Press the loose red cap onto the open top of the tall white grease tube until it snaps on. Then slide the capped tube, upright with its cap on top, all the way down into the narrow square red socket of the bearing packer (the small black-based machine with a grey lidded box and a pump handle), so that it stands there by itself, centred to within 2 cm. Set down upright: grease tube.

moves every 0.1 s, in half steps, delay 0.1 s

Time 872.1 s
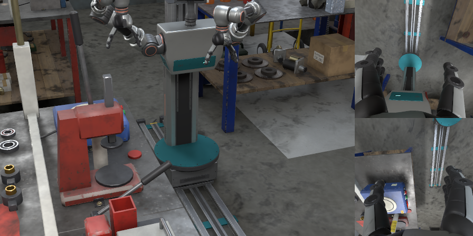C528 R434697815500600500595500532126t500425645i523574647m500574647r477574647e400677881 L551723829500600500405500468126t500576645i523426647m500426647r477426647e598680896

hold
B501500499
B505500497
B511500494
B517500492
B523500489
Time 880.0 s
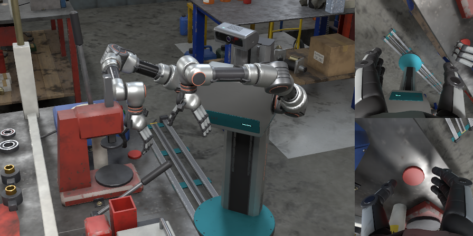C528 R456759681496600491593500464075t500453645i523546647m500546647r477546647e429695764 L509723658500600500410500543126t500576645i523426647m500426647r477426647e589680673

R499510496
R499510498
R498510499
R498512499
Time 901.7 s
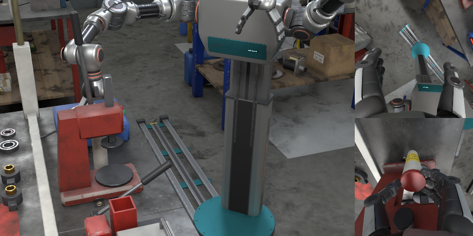C528 R426710651504600491595499531049t500465644i523522645m500532647r477523646e433639737 L568633660500600500410500543126t500576645i523426647m500426647r477426647e650590670

R500506500502500499500
R500506500
hold
hold
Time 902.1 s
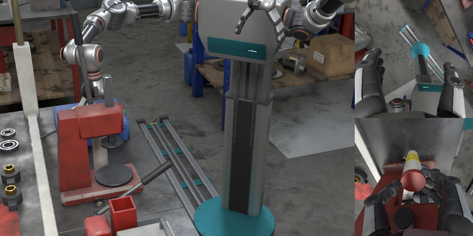C528 R426710651504600492595498531049t500465644i523523645m500532647r477523646e433639737 L568633660500600500410500543126t500576645i523426647m500426647r477426647e650590670

R498510501
R500514500
R500520500
R498524501
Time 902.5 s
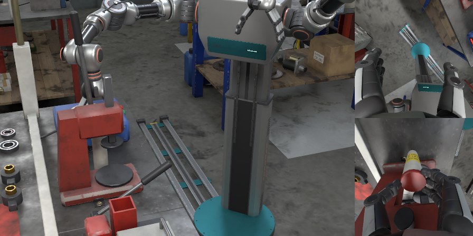C528 R426710651504600492595499531049t500465644i523523645m500532647r477523646e433639737 L568633660500600500410500543126t500576645i523426647m500426647r477426647e650590670

R498528501
R498530499
R498532499
hold
R498532501
hold
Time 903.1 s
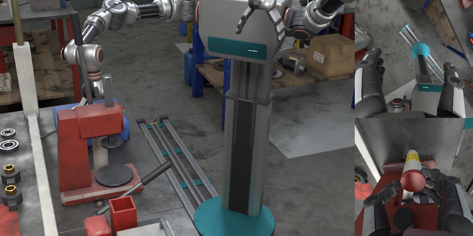C528 R426710651504600491595499530049t500465644i523522645m500532646r477523646e433640737 L569633661500600500410500543126t500576645i523426647m500426647r477426647e650590670

hold
R496526499
R496516499
R498504499
R498492499
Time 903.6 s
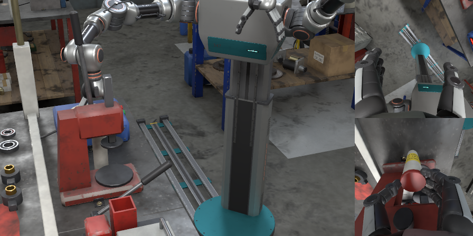C528 R426710651504600492595498531049t500465644i523522645m500532646r477523646e433639737 L568633660500600500410500543126t500576645i523426647m500426647r477426647e650590670

R498478501
R500468500
R502470501
R502478501
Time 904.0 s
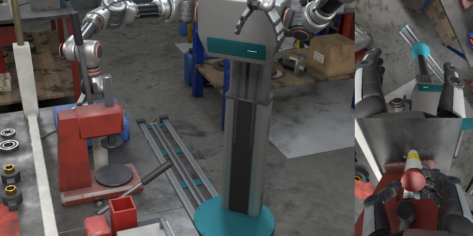C528 R426704651504600492595499531049t500465644i523523645m500532647r477523646e433637737 L568633660500600500410500543126t500576645i523426647m500426647r477426647e649590670

R500488500
hold
hold
hold
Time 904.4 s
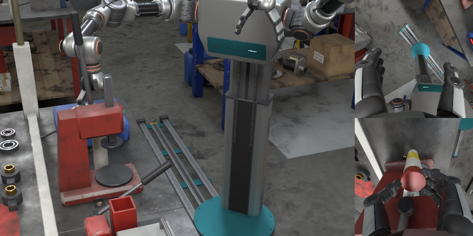C528 R426703651504600492595498531049t500465644i523523645m500532647r477523646e433636738 L568633660500600500410500543126t500576645i523426647m500426647r477426647e650590670

hold
Li500495498r500495498
Li500487494r500487494
Li500477487r500477487
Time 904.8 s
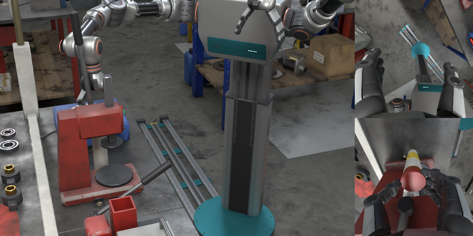C528 R426703651504600492595499531049t500465644i523523645m500532647r477523646e433636738 L568633660500600500410500543126t500576645i523421645m500426647r477421645e650590670

hold
Li500485489r500485489
Li500491493r500491493
hold
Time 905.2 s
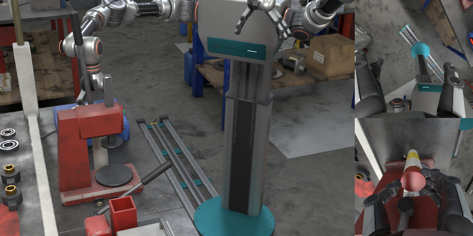C528 R426703651504600492595499531049t500465644i523523645m500532647r477523646e433636738 L568633660500600500410500543126t500576645i523400631m500426647r477400631e650590670

hold
R502492506 L492508500498510507500t500497500m500503500
R504484513500498500500 L482514501495520512500t500492500m500509500
R509480522496488499500 L475518501496524514500t500488500m500512500
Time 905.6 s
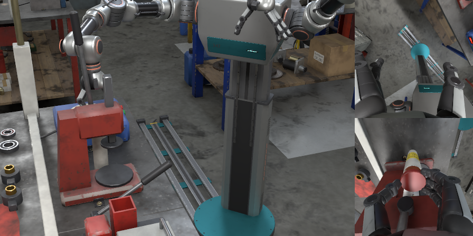C528 R426701652504600492595499531049t500465644i523523645m500532647r477523646e432634739 L566634660496600498413497549124t500572645i523398630m500430647r477398630e650591669

R513480530492478500500 L471522502496524516500t500489500m500511500
R519480536490472501500 L468524503494524516500t500491500m500511500
R524484541487466500500 L463528502494524516500t500493500m500511500
R529490543485464500500 L459530502494522516500t500494500m500511500
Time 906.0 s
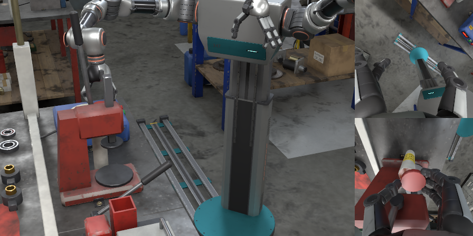C528 R431697660506599485587503550049t500465644i523523645m500532647r477523646e426631751 L559640660484599497425490565097t500560646i523398630m500445647r477398630e650596665

R534498544487466500500 L457534502496522514500t500494499m500504499e489516484
R540504543487466500500 L454536501496524514500t500493499m500504500e487516483
R543508540487464500500 L450536500494524516500m500501500e484522482
R544514537487464500500 L448538501494522516500t500496501i500501500m500515500r500501500e481526478
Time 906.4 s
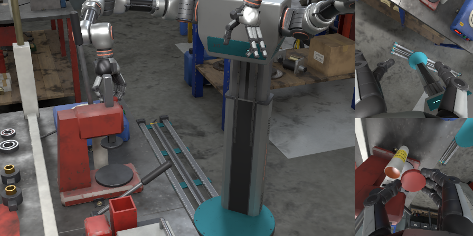C528 R439697669510597477570510571049t500465644i523523646m500532647r477523646e420632764 L548648660473596497439485578084t500553645i523398630m500451647r477398630e647600661

R546520535487466500500 L446540501496522516500t500501500i500499499m500501500r500499499e479528477
R543524533487466500500 L444542502496524516500t500497500e475528478
R541526532487464500500 L442544502494524516500i500496496
R539526526485464500500 L440544501494524516500r500496497
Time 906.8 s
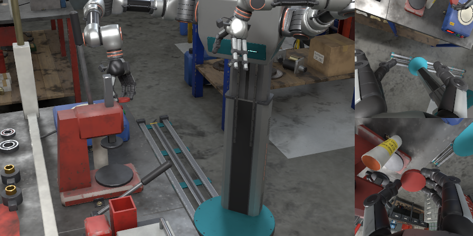C528 R449702676517594471549518585049t500465644i523523646m500532647r477523646e417636773 L536657661462592499456483588080t500551645i523400631m500453647r477400631e641606656

R534528523485466500500 L440544501496524516500
R524530518487466500500e493518525 L440546501494522516500i500496496r500498498
R516532512487464500500 L438548501494522516500i500496496
R509530508486464502500 L437546500496524516500
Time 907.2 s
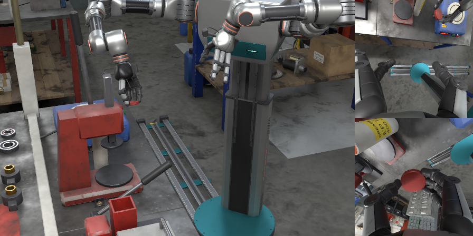C528 R455708680525591467524528593049t500465644i523523646m500532647r477523646e415641778 L522667661452587504475482595080t500550645i523401632m500452647r477397629e633614651

R503524503485466500500 L437546500496524516500
R499514502487466500500 L438546501494522516500
R498504501485466500500 L439546505494522516500e461546487
R500500500485466500500 L442544507494522516500e461548488
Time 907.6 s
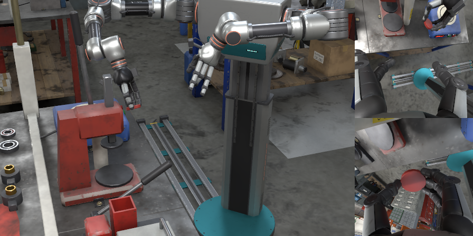C528 R455712681533587465499537593049t500465644i523523646m500532647r477523646e415646781 L508676662443582510494484599080t500550645i523401632m500452647r477397629e623625647

R500500500486464502500 L442542507494524516500e462552490
R498502501486464502500 L442542509494524516500
R498500499485466500500 L443540511496522516500
R498500499485466500500 L445536512496522516500
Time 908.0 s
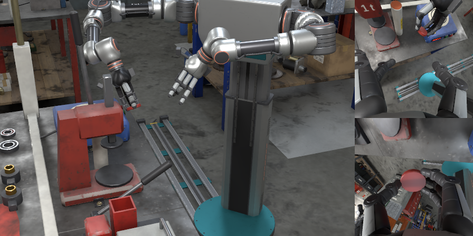C528 R455712681542584466475547585049t500465644i523523646m500532647r477523646e414650781 L495685664437576518514488598080t500550645i523401632m500452647r477397629e614637645

R498500501485466500500 L448534515494524516500
R500500500486466502500t500531491i500486496 L451532517494524516500
R500500500486466502500 L454530515494522516500
R500502500487464500500 L458528514496522516500
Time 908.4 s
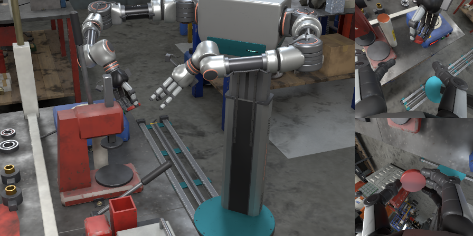C528 R455712681550581469454555570049t500465644i523523646m500532647r477523646e415653781 L484692667433569527533495594080t500550645i523401632m500452647r477397629e606651646

R499502498485464500500 L461524516496522516500
R499502498486466502500e502502485 L465522515497514511500
R499500498486466502500 L469518515497506505500
R498498499486466502500 L475514514499502502500
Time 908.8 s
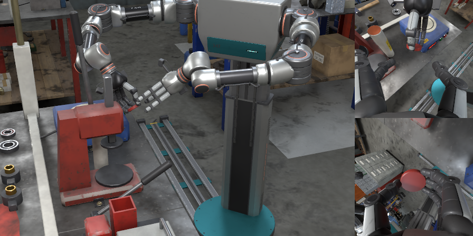C528 R455712681557578475437561548049t500465644i523523646m500532647r477523646e415655777 L475697671431565534544500590080t500550645i523401632m500452647r477397629e599660648

R501500502488468501500 L480512510
R500500500494480500500 L487508506
hold
hold
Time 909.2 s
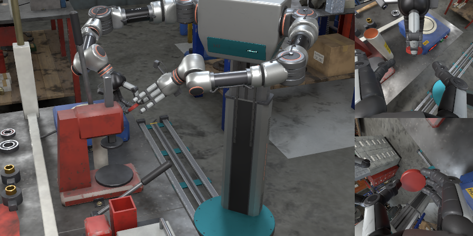C528 R455712681560577480431563535049t500465644i523523646m500532647r477523646e416656775 L472699672431564534544500590080t500550645i523401632m500452647r477397629e596661650

R502500501500500500500
L499500502t500497500i500497497m500503500
R500500500 L486512508m500505500r500501501
L471526515t500490500i500499499m500516499r500504504
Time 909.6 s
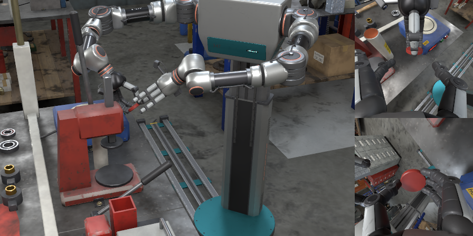C528 R455712681560577480431563535049t500465644i523523646m500532647r477523646e416656775 L471700673431564534544500590076t500548645i523401632m500455647r477397629e595662650

L461536518t500499500i500496497m500502500r500501500
L456538521t500500499i500498498m500496500r500499499
L460536520t500502500i500496496
L468530518m500496500e464512519
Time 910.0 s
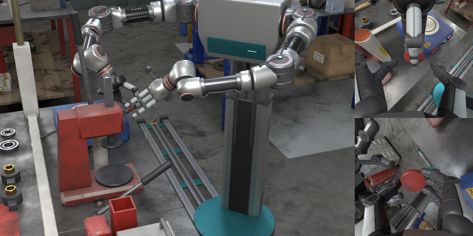C528 R455712681560577480431563535049t500465644i523523646m500532647r477523646e416656775 L462707677431564534544500590072t500546645i523399631m500456647r477397629e586667655

L477524513500500500500e477508515
L484516509
L488510503
L492506502
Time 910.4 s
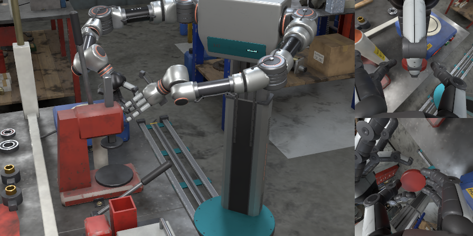C528 R455712681560577480431563535049t500465644i523523646m500532647r477523646e416656775 L458711679431564534544500590073t500547645i523397629m500455647r477397629e581669657

hold
hold
R500500500 Lt500498500m500503500
Lt500492500m500508500
Lt500488500m500512500
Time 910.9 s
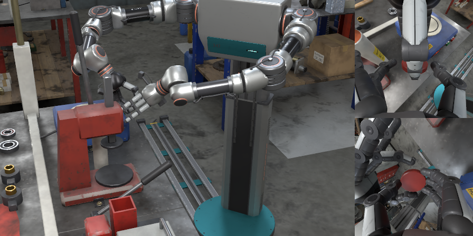C528 R455712681560577480431563535049t500465644i523523646m500532647r477523646e416656775 L458712679431564534544500590069t500545645i523397629m500458647r477397629e581669658

Lt500489500m500512500
Lt500489500m500510500
L500500500t500497499i500501501m500505499r500502501
Lt500489498i500504504m500517496r500506505
Lt500481495i500506505m500529491r500506505
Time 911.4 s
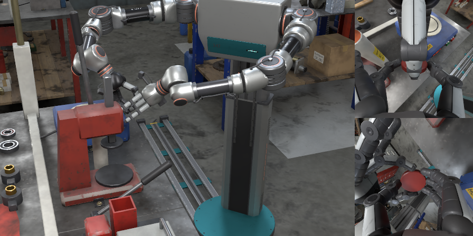C528 R455712681560577480431563535049t500465644i523523646m500532647r477523646e416656775 L458712679431564534544500590052t500537645i523398629m500467647r477399630e581669657

L500500500t500479495i500506505m500530490r500506505
Lt500475494i500506505m500533489r500506505
Li500506505r500507505
Li500507505r500507504
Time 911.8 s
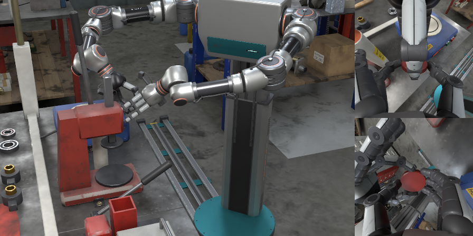C528 R455712681560577480431563535049t500465644i523523646m500532647r477523646e416656775 L458712679431564534544500590049t500536645i523404635m500468646r477406636e581669657

Lr500507504
Rt500524494i500489497m500483497r500489497 Lt500477494i500504502r500507504
Rt500508499i500496499m500494499r500496499 Li500505503r500507504
Rt500499500i500501500m500501500r500501500 Li500506503r500507504
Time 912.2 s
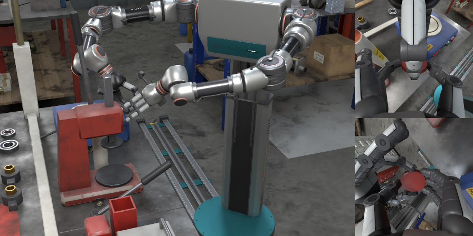C528 R455712681560577480431563535050t500465644i523523646m500532647r477524646e416656775 L458712679431564534544500590049t500536645i523412640m500468646r477414641e581669657

Rt500499500i500501500m500501500r500501500 Li500506503r500507503
Rt500499500i500502500m500502500r500502500
Rt500499500i500502500m500502500r500502500 Li500505502
Rt500495500i500508500m500506500r500508500
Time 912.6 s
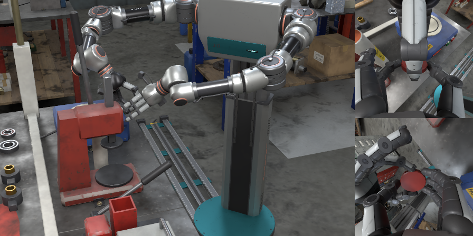C528 R455712681560577480431563535055t500462644i523525646m500535647r477526646e416656775 L458712679431564534544500590049t500536645i523419643m500468646r477422645e581669657

Rt500488500i500520500m500510500r500520500
Rt500488500i500519500
Rt500493500i500513500r500512500
Rt500499500i500505500
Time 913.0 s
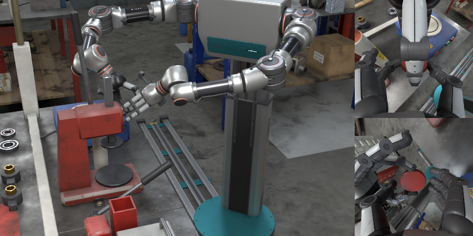C528 R455712681560577480431563535074t500452644i523544646m500544647r477544646e416656775 L458712679431564534544500590049t500535645i523421644m500468646r477423645e581669657

hold
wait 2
R485482506
R471460515
R459444523
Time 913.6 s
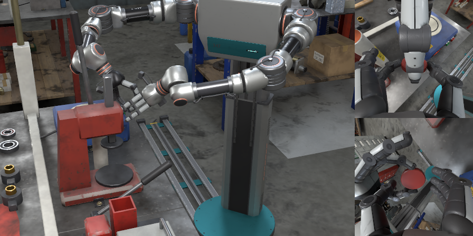C528 R452708682560577480431563535074t500452644i523545646m500544647r477545646e415654777 L458712679431564534544500590049t500535645i523421644m500468646r477423645e581669657

R453436524 L501500502501498498500
R451436525 L500500500516484491500
R457442523 L500500500533470484500
R469458515 L499500498547456476500
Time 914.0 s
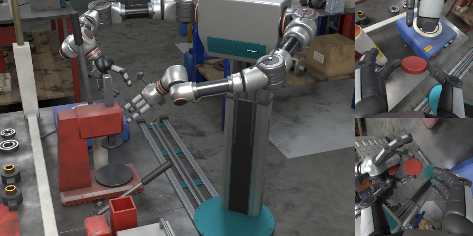C528 R442694688560577480431563535074t500452644i523545646m500544647r477545646e414650782 L458712679431564534533486593049t500535645i523421644m500468646r477423645e581668657

R483476507 L499500498560444470500
R492490502 L500500500564438469500
L500500500565438466500
R500500500 L500498500565438466500
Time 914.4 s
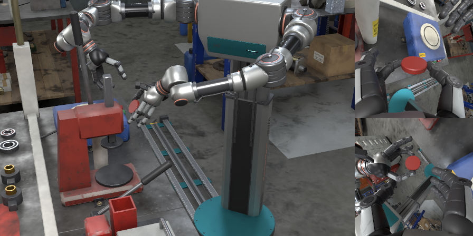C528 R439691689560577480431563535074t500452644i523545646m500544647r477545646e414649783 L458712679431564534484441579049t500535645i523421644m500468646r477423645e581665657

L500500500565438466500e497472497
L500502500566438468500
L500500500564438469500
L500498500563440467500
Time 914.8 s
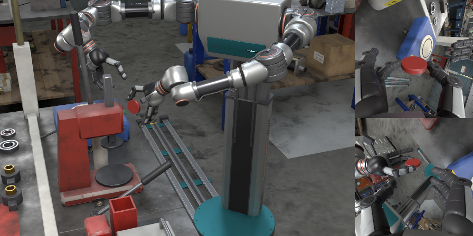C528 R439691689560577480431563535074t500452644i523545646m500544647r477545646e414649783 L458712679431564534441423524049t500535645i523421644m500468646r477423645e580660656

L500500500565440466500
L500500500566438468500
L501500502566438468500
R504504499 L500500500565440466500
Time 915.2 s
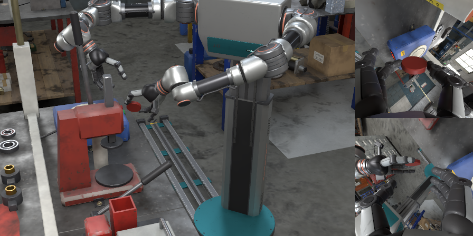C528 R439691689560577480431563535074t500452644i523545646m500544647r477545646e414649783 L458712679431564534428445457049t500535645i523421644m500468646r477423645e580655656

R507510496 L500500500565440466500
R520528490 L500500500565438466500
R533544484 L500500500560442470500
R538552481e501508481 L500500500536464481500
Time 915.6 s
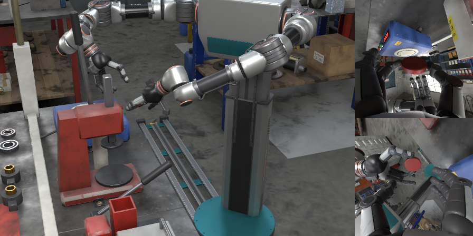C528 R444696687560577480431563535074t500452644i523545646m500544647r477545646e415651781 L458712679431564534452494413049t500535645i523421644m500468646r477423645e578650657

R536550481e503512480
R527536486e502514485
R518522491e502508491
R507510496498500501500
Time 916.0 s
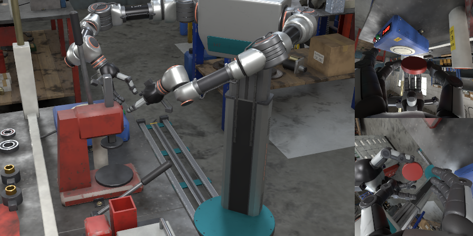C528 R450705683560577480431563535074t500452644i523545646m500544647r477545646e415654778 L458712679431564533456500410049t500535645i523421644m500468646r477423645e578649657

hold
R501500502
hold
R502500499
